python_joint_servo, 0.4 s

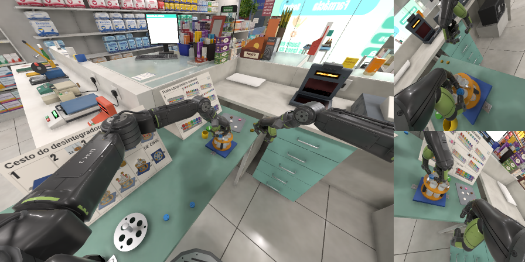R joints 95 45 -101 82 93 -46 2, 604 -200 121, 0 0 -100, 82 58 0, 16, tips 17 25 107, 17 69 108, 6 44 74, -10 40 66, -21 39 60. L joints 84 15 -87 61 94 -53 -18, 612 -9 89, 0 0 -100, -50 87 0, 7, tips 17 -31 107, 18 -62 108, 7 -45 64, -10 -42 58, -22 -41 52. Torso joints 453. Base. Camera 108 15 551, 74 14 -66, 19 -98 0
right.servo_j([1.664, 0.786, -1.760, 1.439, 1.626, -0.810, 0.041])
right.gripper.move(0.016)
right.move_thumb(0.017, 0.025, 0.107)
right.move_index(0.017, 0.069, 0.108)
right.move_middle(0.006, 0.044, 0.074)
right.move_ring(-0.010, 0.040, 0.066)
right.move_little(-0.021, 0.039, 0.060)
left.servo_j([1.458, 0.270, -1.515, 1.069, 1.645, -0.917, -0.315])
left.gripper.move(0.007)
left.move_thumb(0.017, -0.031, 0.107)
left.move_index(0.018, -0.062, 0.108)
left.move_middle(0.007, -0.045, 0.064)
left.move_ring(-0.010, -0.042, 0.058)
left.move_little(-0.022, -0.041, 0.052)
torso.move(0.453)
base.move(0.000, 0.000, 0.000)

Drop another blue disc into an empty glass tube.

left.servo_j([1.457, 0.269, -1.515, 1.067, 1.646, -0.917, -0.316])
left.gripper.move(0.005)
left.move_thumb(0.017, -0.032, 0.107)
left.move_index(0.018, -0.061, 0.108)
left.move_middle(0.007, -0.044, 0.064)
left.move_little(-0.021, -0.040, 0.053)
